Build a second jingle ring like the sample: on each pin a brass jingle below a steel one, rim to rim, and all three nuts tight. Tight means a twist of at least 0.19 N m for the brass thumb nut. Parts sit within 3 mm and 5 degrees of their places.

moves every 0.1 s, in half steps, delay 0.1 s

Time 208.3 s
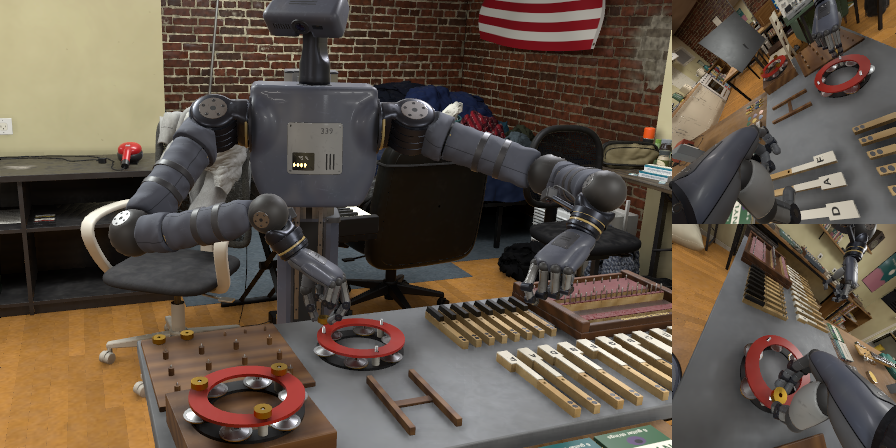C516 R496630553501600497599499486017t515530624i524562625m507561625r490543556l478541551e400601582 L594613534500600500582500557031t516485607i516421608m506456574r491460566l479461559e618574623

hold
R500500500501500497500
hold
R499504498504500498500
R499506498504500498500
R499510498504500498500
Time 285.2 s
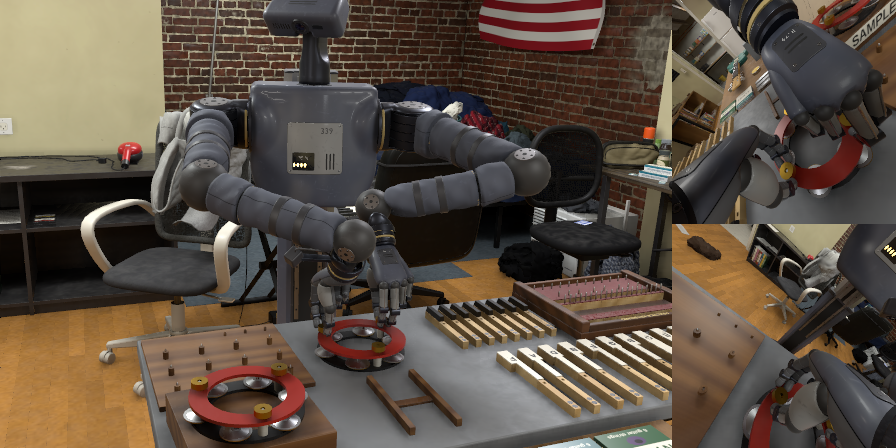C516 R497634552500600500469500595022t515528625i524565626m506565625r490540566l478539559e440571562 L524635564500600500469500595020t515471624i524435625m507436625r490460566l479461560e595565588

Rt500501500i500498500m500499500 Lt500497499i500501500m500502499
Rt500506498i500497499m500499499r500500499 Lt501492498i499503499m499504498r500500498l500500498
Rt501510497i499496498m500497498r500500497l501500497 L500500500t501487496i499505498m499506497r500500497l501500497
Rt501513496i499495498m500495498 Lt501486496i499506498r500500497
R501498502500512500500i499494498m500494498r500500497 L500498500500512500500t502486496i499507498m500507498r500500497l501499497
R501498502500532500500t500509498i499495499m500495499r500500497l501501498 L500498500500532500500r500500497
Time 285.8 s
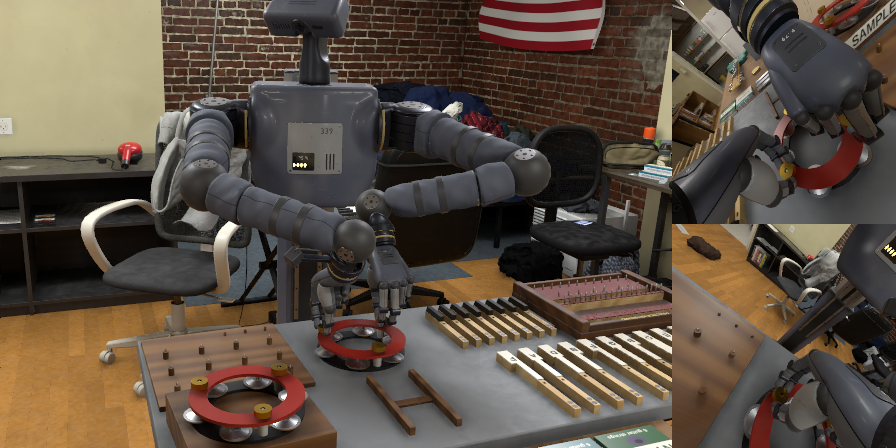C516 R497634552500600500470500595017t515530624i524562625m507563625r490540563l479539557e439571562 L524635564500600500470500595017t515469624i524437625m506438625r490460563l479461557e595565589

R501498502500554500500l501501498e458506498 L500498500498554501500m500506498r500500497l500500498e542468532
R501500502500570500500t501509498r500500497l500500498 L500500500498570501500t500486496r500500497l500500498
R500500500499578498500r500500497l500500498 L498500501500578500500
R500500500499580498500e424506506 L498498501500580500500r500499498l500499498e545460544
R500500500500580500500m499496498r500501498l500501498 L500500500501580502500
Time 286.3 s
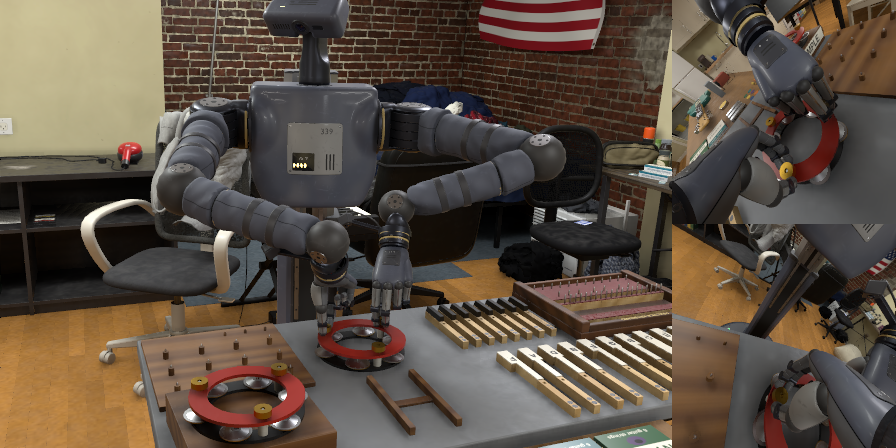C516 R497634552500600500528500596017t515530624i523561625m507563625r490540559l479540553e423573562 L524635564501600500528500596016t515469624i524437625m506438625r490460559l479460553e607556600

R500500500500580500500 L500500500501580502500
R500500500499580498500 L499500503501582502500r499499499l500499498e492424497
R499500498499580498500r500501499l500501499e429494517 L495500504501582502500
R499498498499568498500 L498500501501568502500e438394457
R500498500501544497500 L499498498500542500500r500499499e459444474
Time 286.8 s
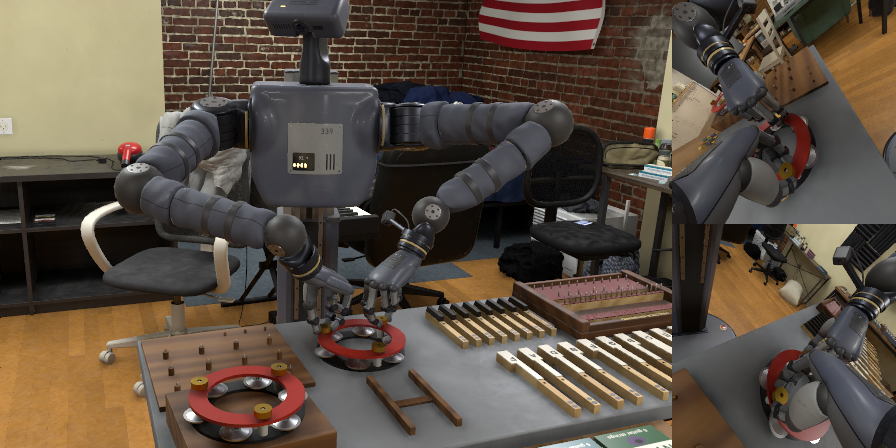C516 R497634552499600500583501557017t515530624i523561625m506563625r490541558l479541552e407573566 L524635564500600500583500556016t515469624i524438625m506438625r490459557l478458551e605539599

R502498499502526499500r499501499 L501498497500526500500e485486491
R503500501500520500500 L502500499500522500500t499488497i499505499m501504499r500499499
R503500501498520501500 L500498500498522501500t499487496m500505498r500499499
R500498500500522500500 L498498501500522500500t499491498i499504499m500504499
R500498500500522500500t502511497r500501499 L498500501500522500500t499491497
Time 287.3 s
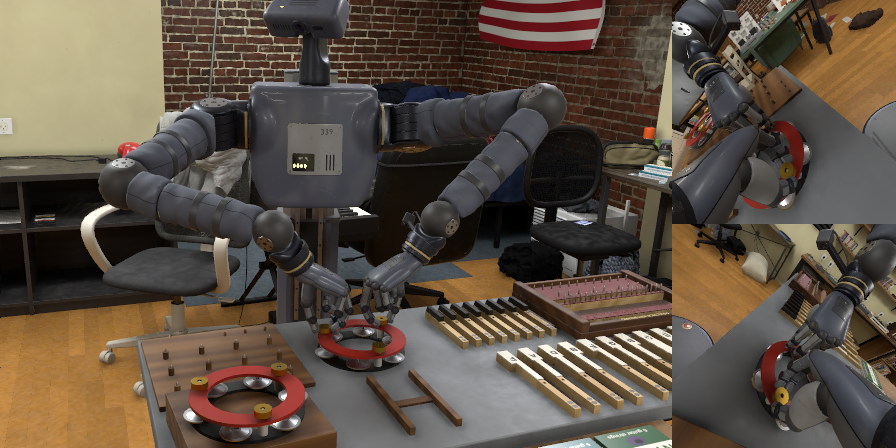C516 R497634552500600500595500530017t514530624i523561625m506563625r490542556l478542551e401572567 L525635564500600500595500530016t515469624i524437625m506438625r490458556l478458551e602536597

R500500500500522500500 L498500501500524500500e520546511
R500500500500540500500 L498500501500540500500t499490497e517568510
R500500500500562500500e476498510 L501500502500560500500
R499500503500572500500e476536521 L501498502501574502500t499488497i499504499m500504498
R498500501500578500500t502511497m500494498e486554523 L498500501500580500500t500488496i499506498m500506497
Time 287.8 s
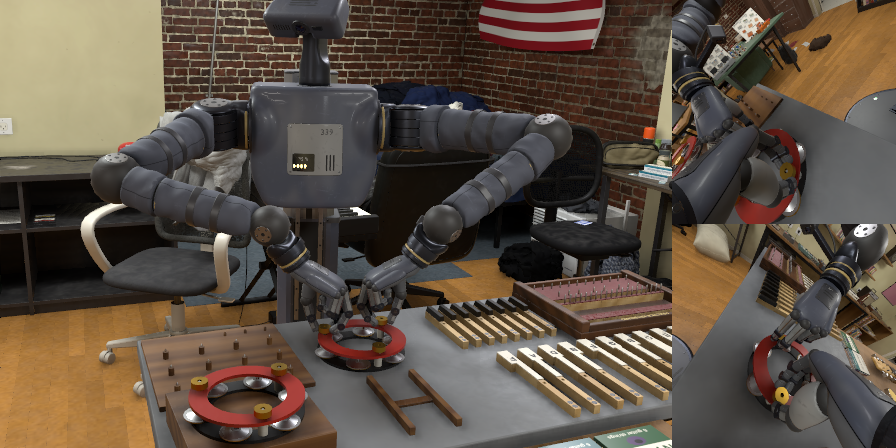C516 R497634552499600500599501488017t514530624i523561625m506563625r490543556l478542551e396573570 L525635564500600500599500488017t515469624i524437625m506438626r490457556l478458551e605552597

R497500499498582501500t502512497i499494498 L496500502500580500500t500487496
R499500498498582501500t502513496m500493497 L498498501500580500500t500486496
R500498500499582498500 L500498500500580500500
R500498500500582500500 L500498500499582498500e441504453
R500500500498582501500 L500498500499582498500
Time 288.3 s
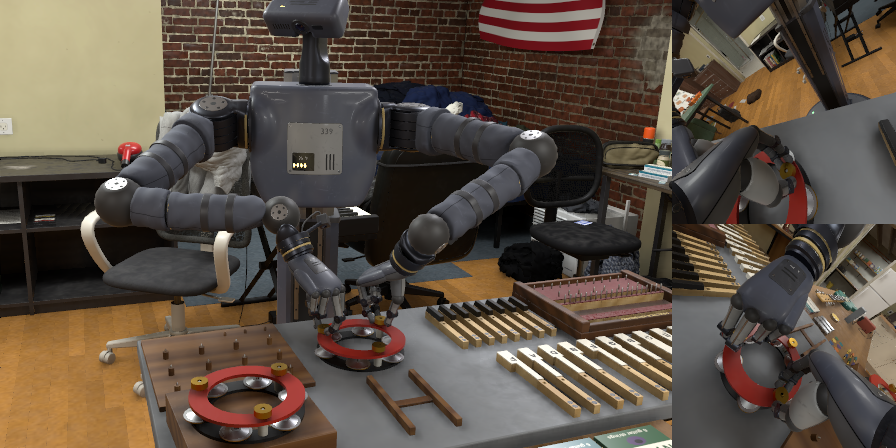C516 R497634552501600501564500423016t515531624i523561625m506564625r490543556l478542551e401586573 L524635564499600500564500423016t515469624i524437625m506438625r490457556l478458551e593557586

R500498500498580501500 L501498502499578498500e442494461
R500498500498556501500 L501498502502554499500
R500498500499524503500 L501498502502524499500
hold
R498498501500500500500 L501498502
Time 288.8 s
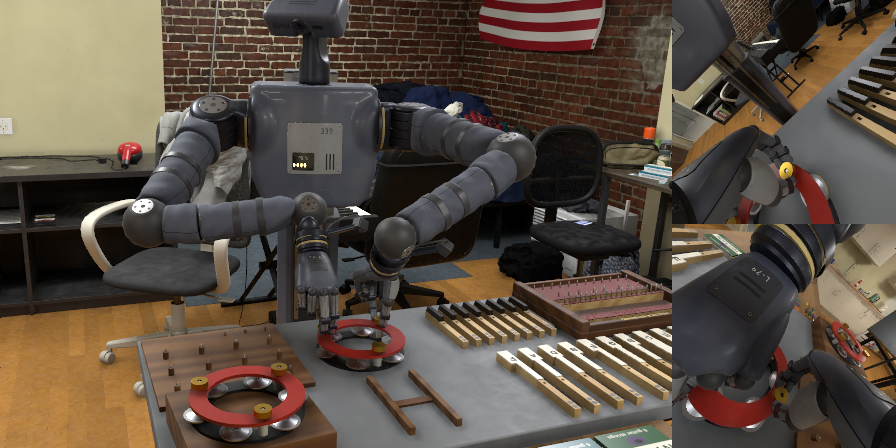C516 R497634552500600500520500402016t515531624i523561625m506563625r490543556l478542551e410592572 L524635564499600500520501402016t515469624i524437625m506438625r490457556l478458551e584557580

hold
Rt502511497m499494498 Lt500488497
R498498501500496500500t501505499i500497499m500497499 L499498503499494498500t500495498i499502499m500503499
R498498501500490500500t499500500i500501500m500501500 L499498503499488498500t500501500i500499500m500499500
R498500501501468502500t500498500i500502500m500502500e471480497 L499498503500468500500t500501500i500498500m500498500
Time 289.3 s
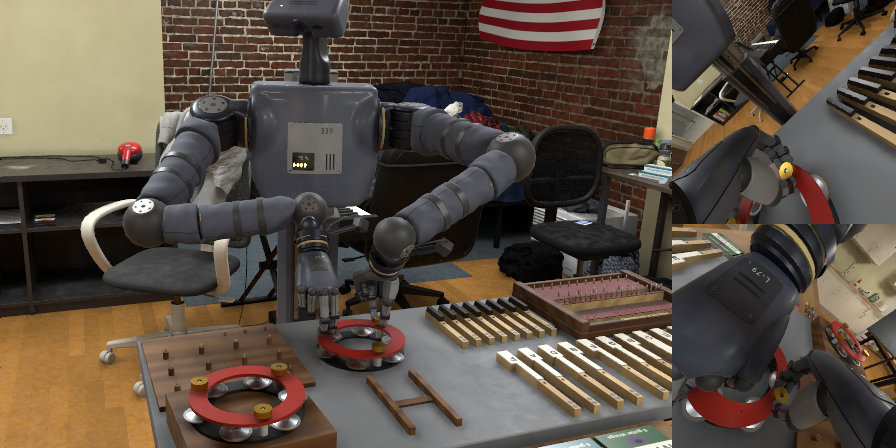C516 R497634552500600500522500402017t516530624i524562625m506563625r490543556l478542551e409592573 L524635564500600500523500403017t514470624i524437625m506438625r490457556l478458551e584557580

R498500501501440502500t499497500i500503500m500503500 L498500501498442501500t500502500i500497500m500497500e541500526
R498500501500426500500t499497500i500503500m500504500 L500500500498426501500t500503500i500496500m500496500
R499500503502422499500m500502500 L501500502500422500500i500498500e556496541
R501500502502422499500 L501500502501422502500r500500501
R501500502501422497500i500502500r500499501l500499501 L500498500499424503500t501501500i500499500m500499500r500501502l500501501e551486544
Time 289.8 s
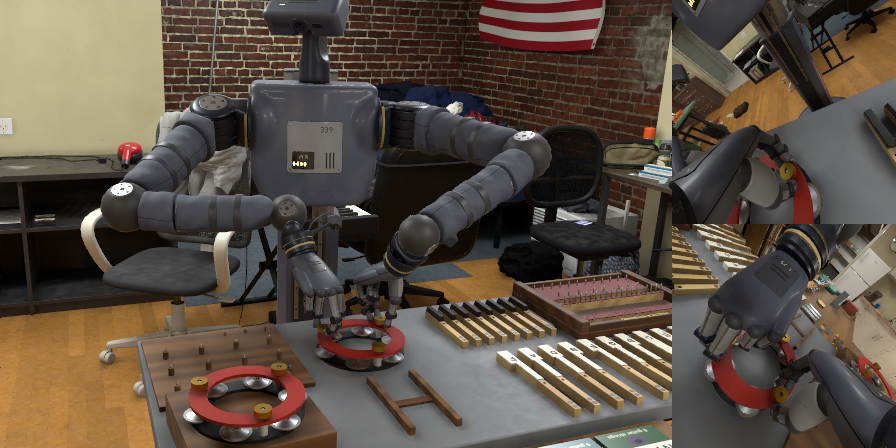C516 R496634552499600500567501426025t515526624i524566626m506568625r490543556l478542551e399584573 L524635564501600500568499427025t514473624i524433625m506433625r490457556l478458551e595557587

R500500500501422497500r500497503l501498503 L500500500500424500500r500502506l500502505
R500500500502422499500i500502500m500501500r500498506l501498505 L500500500500424500500m501499500r500501504l500501504
R500498500502424499500t500499500r500499504l500499504 L500498500498424501500l501501506
R500498500501426497500r500500503 L502498499498426501500r500502503e522458527
R500498500501434497500r500500502l500500502 L501500502500434500500r500502504l501501504
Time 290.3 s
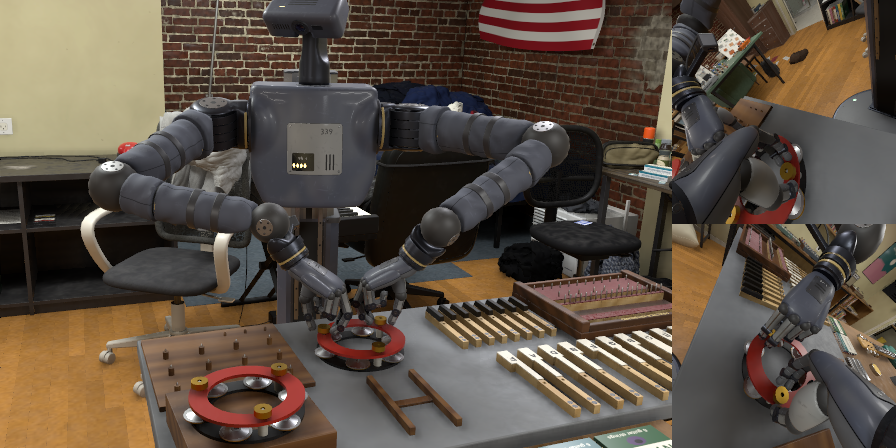C516 R496634552499600500600501497027t515526624i524568626m506568625r490540561l478539556e397573570 L524635564501600500600499497027t515474624i524432625m506432625r490459561l478460557e607549600

R500498500499446498500r500500502 L498500501500446500500l500500502
R500500500500454500500r500500502l501500502 L498500501501456502500r500500502e502480506
R500500500500456500500r500500502 L499498503501458502500e517522519
R502500499500450500500r500500502l500500502 L499500503500450500500r500499501e531562533
R503500501500444500500r500500502e526502494 L502500499500442500500r500499501e528578536
